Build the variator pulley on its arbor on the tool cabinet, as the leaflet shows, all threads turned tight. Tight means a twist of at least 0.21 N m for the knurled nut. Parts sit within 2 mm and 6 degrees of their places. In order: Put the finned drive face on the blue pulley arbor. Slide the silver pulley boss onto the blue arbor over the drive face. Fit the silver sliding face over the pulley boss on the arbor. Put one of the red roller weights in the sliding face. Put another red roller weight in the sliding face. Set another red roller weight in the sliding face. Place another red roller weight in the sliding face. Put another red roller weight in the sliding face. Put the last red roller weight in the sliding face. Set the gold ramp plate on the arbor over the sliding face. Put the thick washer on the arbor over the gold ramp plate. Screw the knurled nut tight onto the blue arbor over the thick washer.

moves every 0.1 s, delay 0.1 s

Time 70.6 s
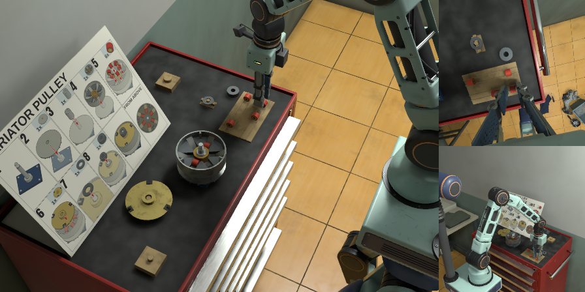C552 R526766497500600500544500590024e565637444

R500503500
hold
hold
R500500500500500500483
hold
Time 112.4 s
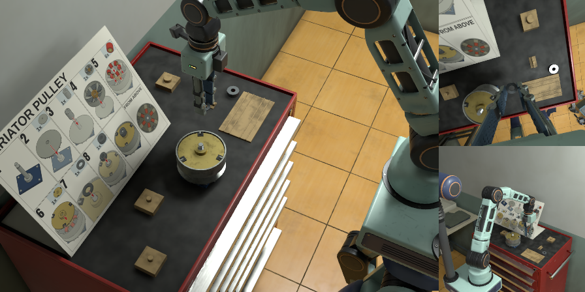C552 R489746473500600500546500589027e558638432

R497487453
R498492457
R498498464
R498505476
R499509489
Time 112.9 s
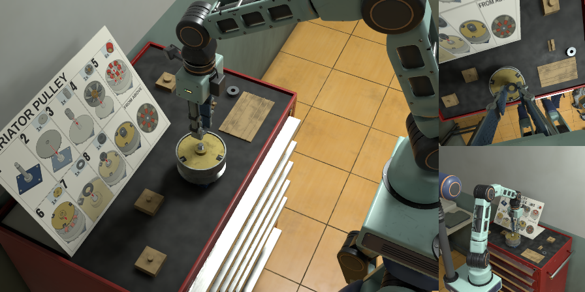C552 R488741450500600501546499589027e564634423

R500509497
R500506500
R500504500
hold
R500501500
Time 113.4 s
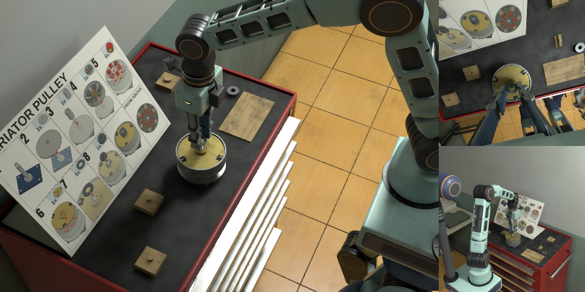C552 R488745447500600500546500589027e562635423

hold
hold
R500501500
R500503500
R500505499
R500506499
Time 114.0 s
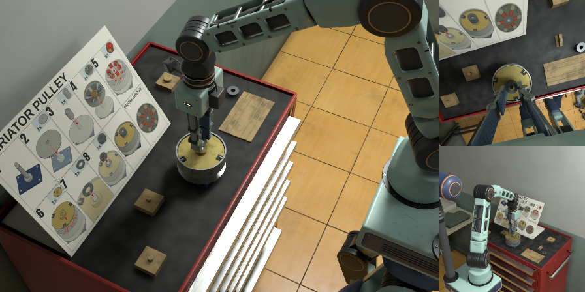C552 R488746447500600500546500589027e562635423

R500506500
R500506500
R500506500
R500505500
R500505500
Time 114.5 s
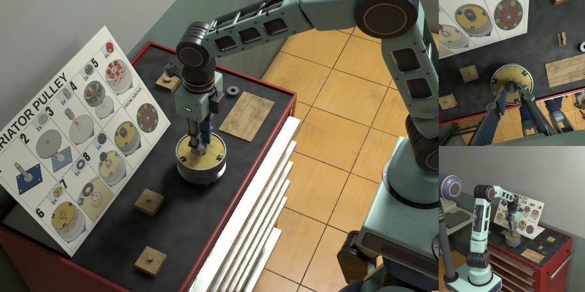C552 R488749447500600500546500589027e561636423

hold
R500501500
R500501500
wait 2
R500501500500500500512
hold
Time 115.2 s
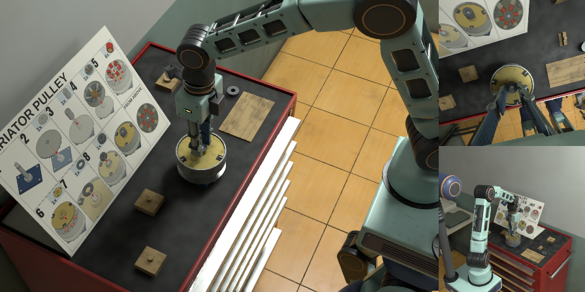C552 R488750447500600500546500589028e560636423

hold
hold
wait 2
R501488502
R503477507500500500503
R507477523
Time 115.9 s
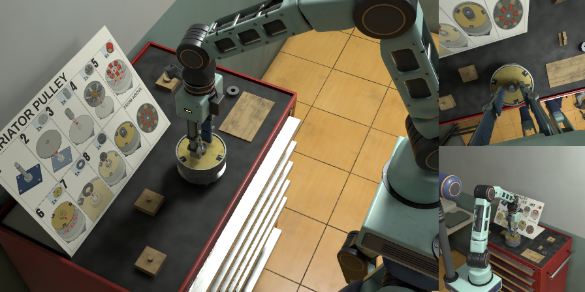C552 R488749447500600500546500589040e561635423

R512486539
R514498548e501500511
R516508549
R516513549
R515514550
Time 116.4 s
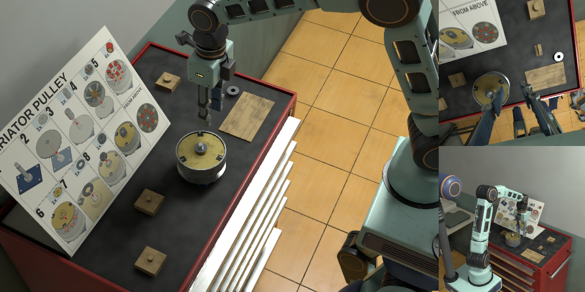C552 R494744467500600500546500589043e563635428

R516514551
R516514549
R515514549
R515516548
R513520542
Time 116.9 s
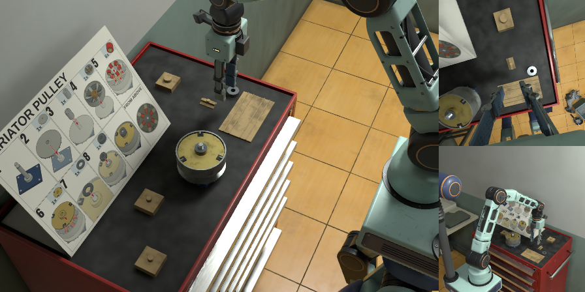C552 R503751494500600499546500589043e559639440

R510523533
R506521520
R503516508
R501511502
R500506500
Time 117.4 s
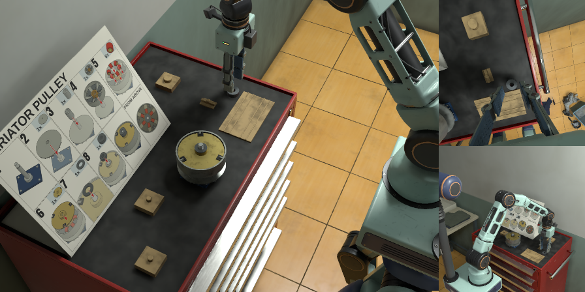C552 R508762509501600499546500589043e554645450

R500504500
hold
R500501499
hold
hold
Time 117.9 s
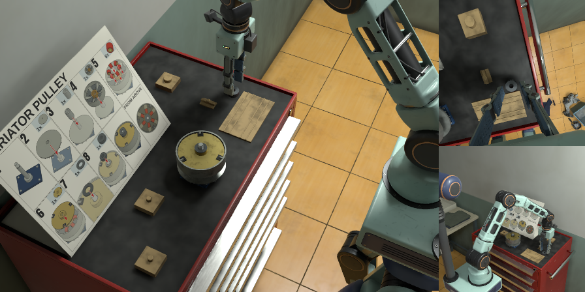C552 R508764509500600500546500589043e554646450

hold
R499506500
R499513499
R499515499
R500511500
R500506500
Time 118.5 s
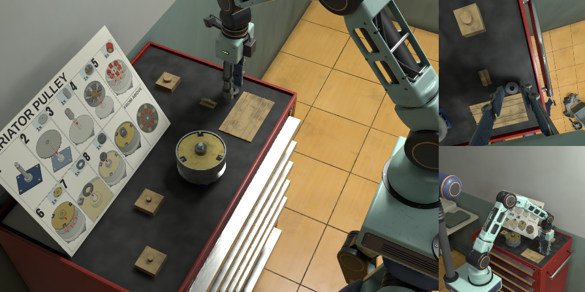C552 R508768508501600500546500589043e552648451

R500503500
hold
hold
R500500500500500500479
hold
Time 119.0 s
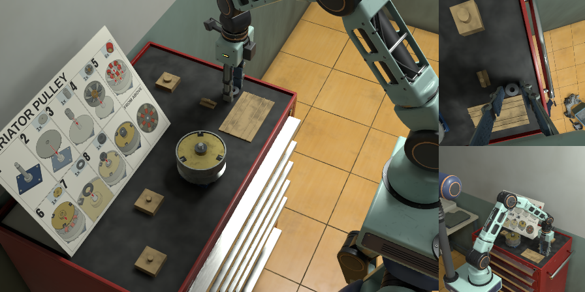C552 R508770508500600500546500589043e551648452

hold
hold
hold
hold
hold
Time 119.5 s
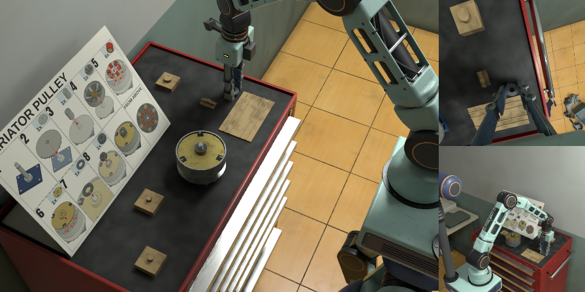C552 R508770508500600500546500589030e551648452

hold
R499489497
R498478491
R493471478
R489470465
R486472457
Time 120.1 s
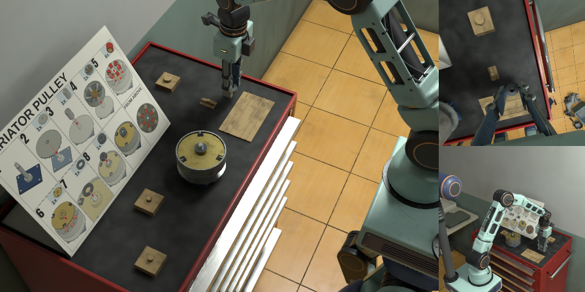C552 R506761502500600500546500589030e554644448

R486475455e509486472
R485478454
R485480453
R485481453
R485481454
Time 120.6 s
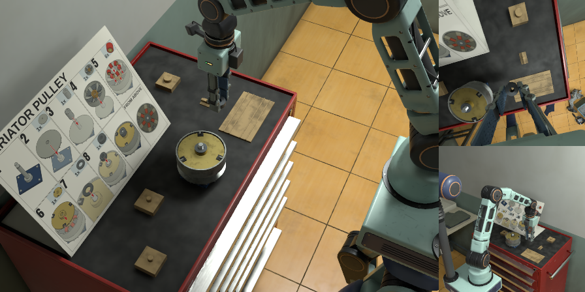C552 R497748477500600501546499589030e560637433

R485482453
R485485453
R486490455
R488497462
R491504474
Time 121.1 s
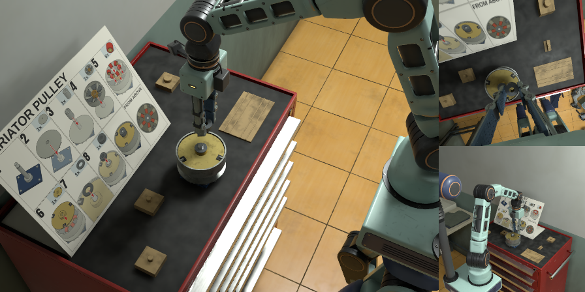C552 R489740452500600501546499589030e564634424

R495509487
R498509495
R500506499
R500503500
R500502501
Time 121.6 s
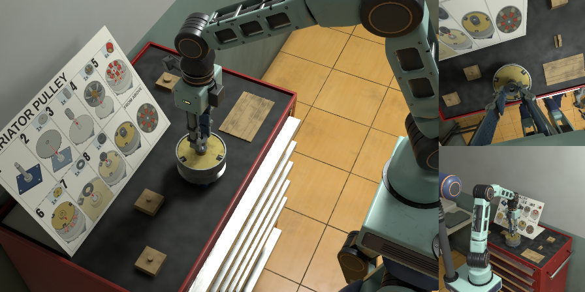C552 R487744447500600500546500589030e562634422

hold
hold
hold
R501501500
R501504500
R500505500
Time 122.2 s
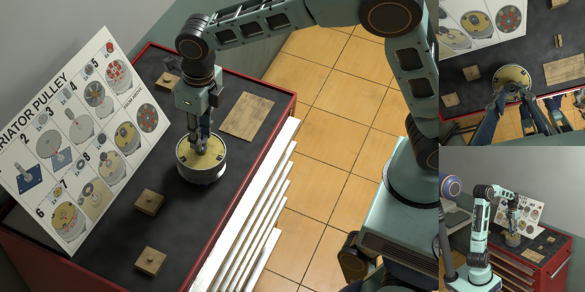C552 R488745447500600500546500589030e562635422

R500506500
R500505500
R500503500
hold
hold
R500501500500510500500
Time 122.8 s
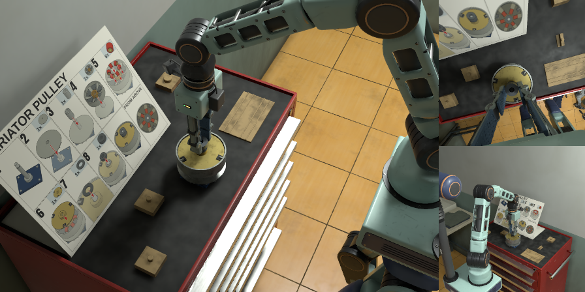C552 R487747447500600500546500589030e561635422

R500501500500523500500
R500501500500536500500
R500501500499545500500
R500501500499549500500e497503488
R500501500500551500500
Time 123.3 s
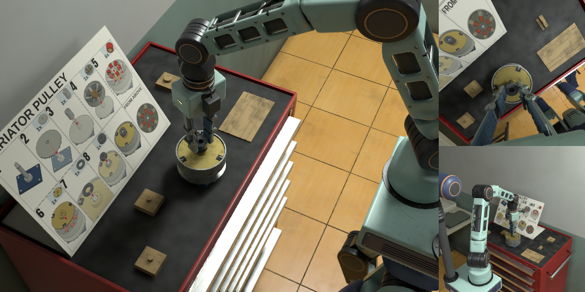C552 R487747447500600500583500556030e561635420

R500501500500551500500
R500501500500550500500
R500501500500550499500
R500501500499550499500
R501501500499550500500
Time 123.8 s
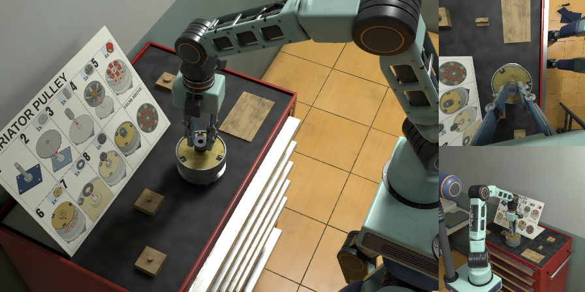C552 R487747447500600500594500465030e559637414

R501501500500550499500
R500501500500550499500
R500501500500548499500e493506485
R501501500499541499500
R501501500499530499510
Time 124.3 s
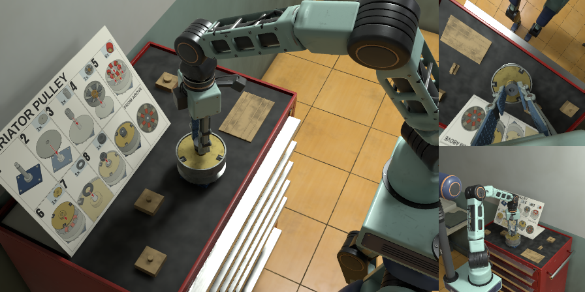C552 R487747447500600500528500404030e557639407

R501501500500515500500
R501501500500504500500
R499500500
R499500500499498500500
R500500500500489500500
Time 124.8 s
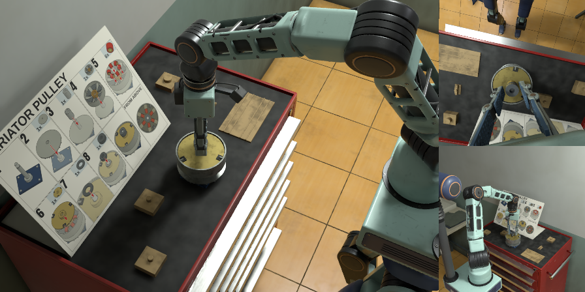C552 R488747447500600500501500400040e556640405

R500500500500476500500
R500500500500462500500
R500500500500450500500
R500499500500445501500
R500499501500445501500
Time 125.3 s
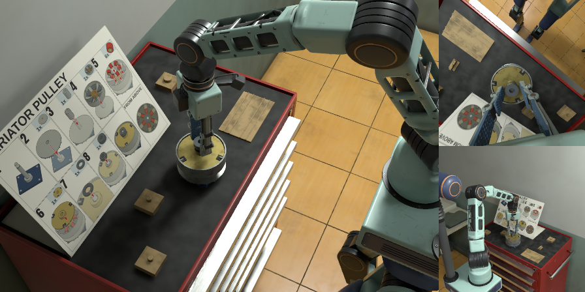C552 R488747447501600500552500415040e557638409

R500500501501446500500
R500500500501445500500
R500500499500444500500
R500499500500444500500
R500500500500445501500
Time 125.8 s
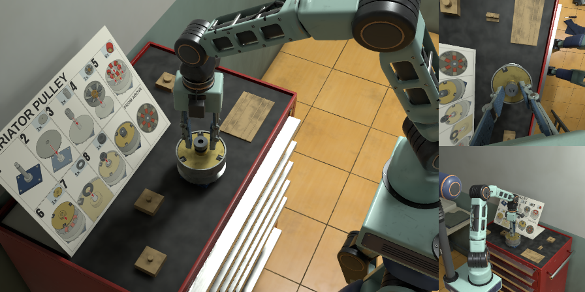C552 R488747447500600500600500502040e559636417

R500500500500445501500
R500500500500445500500e502499507
R500500500500445500500
R500500500500445500500
R500499500500444500500
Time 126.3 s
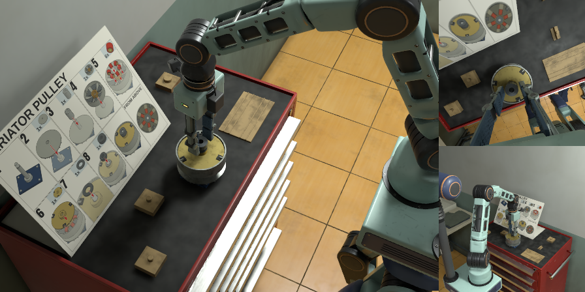C552 R488747447500600500549500587040e561635422

R500500500501445500500
R500500500501445500500
R500500500500446500500
R500500500500445500500
R500500500500444500500
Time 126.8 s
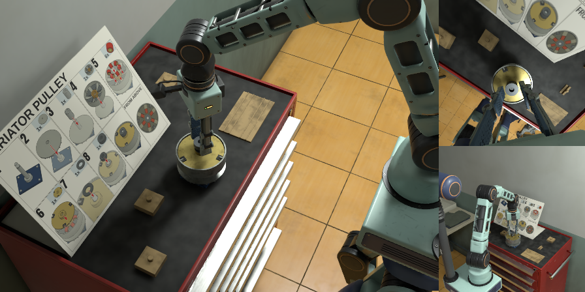C552 R488747447500600500450500586040e562635427

R500500500500445500500
R500500500500444500500
R500500500500445501500
R500500500500444501500
R501500500500444500500e501500506
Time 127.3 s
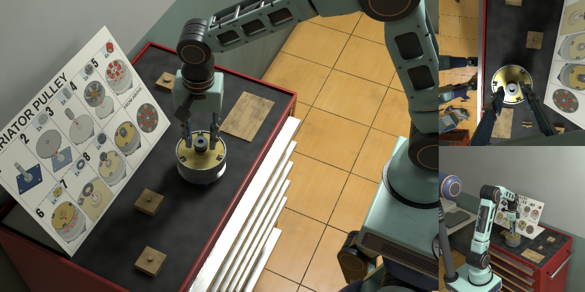C552 R487747447500600500400500500040e563635432

R500500500500446500500
R500500500500447500500
R500500501501456500500
R500500500500469500500
R500500499500483500500
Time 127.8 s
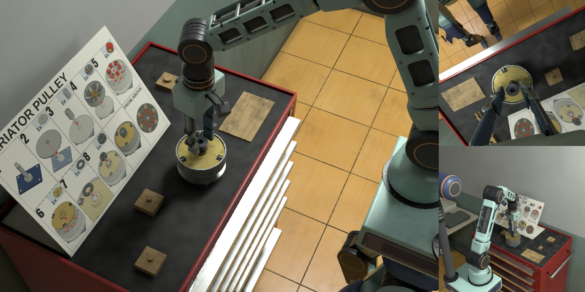C552 R488747447501600500443500418040e564635436

R500500500500495501500
hold
R500500500500500500476
hold
hold
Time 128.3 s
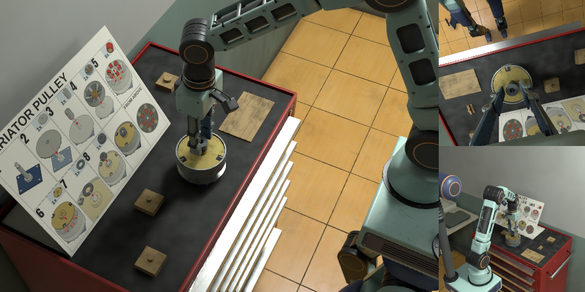C552 R488747447500600500457500410037e565635437

hold
hold
hold
hold
hold
R500500500500512500500
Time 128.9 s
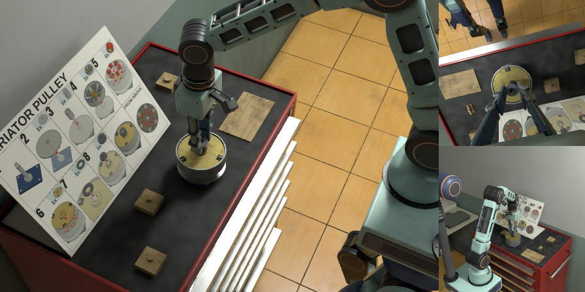C552 R488747447500600500457500410030e564635437

R500500500500525500500
R500500500500539500500
R500500500499549500500
R500500500499554500500
R501500500500556500500
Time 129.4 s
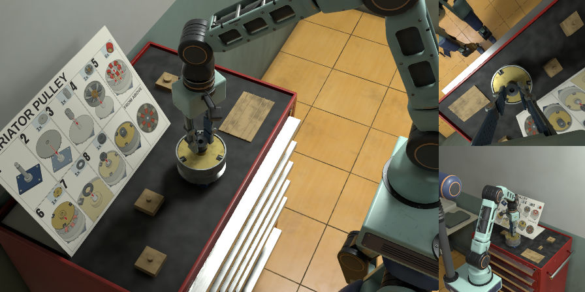C552 R487747447500600500417500445030e564635435

R501500500500555500500
R501500500500556499500
R501500501499556499500
R501500500499555500500e497500488
R501501500500555499500
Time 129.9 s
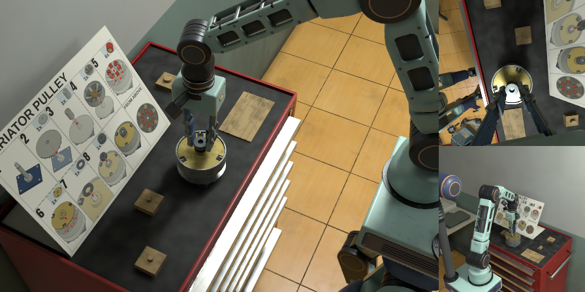C552 R487747447500600500411500545030e563635430

R501501500500555499500
R501501500499555499500
R501501500499556499500
R501501500499554499500
R501501500499556499500
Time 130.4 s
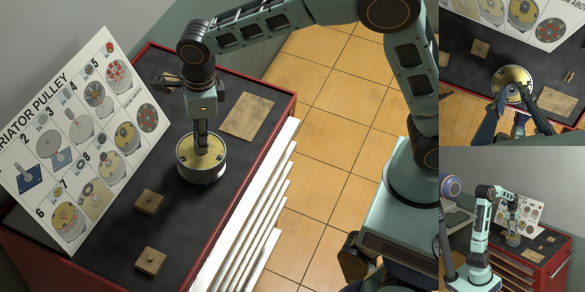C552 R487747447500600500493500600030e562635425

R501501500499556500500
R501501500499555500500
R501501500499555500500
R501501500499555500500
R501501499499555500500e497503487
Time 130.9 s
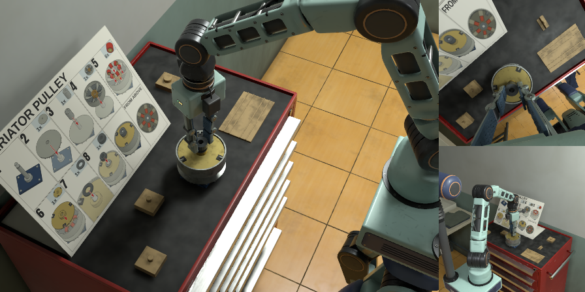C552 R487747447500600500583500556030e560636420

R501501499500555500500
R501501499500555499500
R501501499499555499500
R501501499499556500500
R501501499500555499500
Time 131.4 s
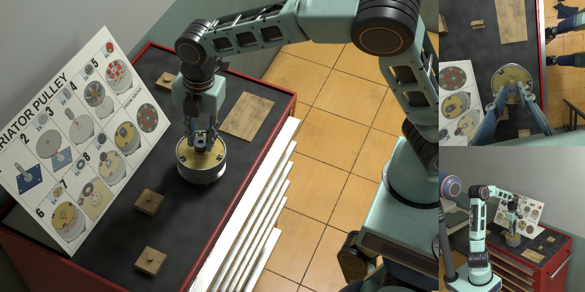C552 R488747447500600500590500457030e559637413

R500501499500555499500
R500502500499553499500
R500502500499543499500e493506486
R500501500499532499510
R500501500500517500500
